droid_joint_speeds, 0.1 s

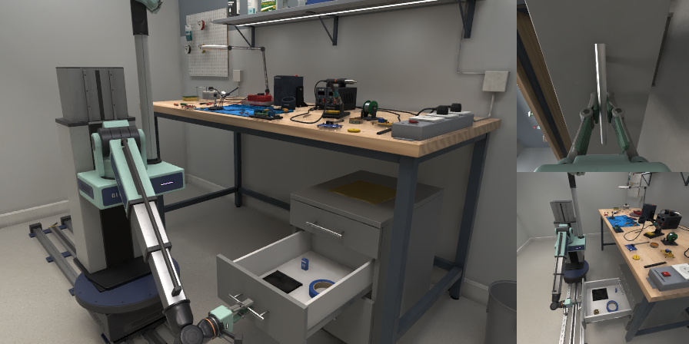R joints 9 52 157 158 84 -98 -38, 652 131 56, -2 100 0, 0 0 -100, 11. Torso joints 351. Camera 1416 -524 796, -71 65 -27, 67 74 0

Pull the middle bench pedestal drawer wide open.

[0.12, 0.02, 0.008, 0.007, -0.07, -0.10, 0.00, 1.00, 0.000]
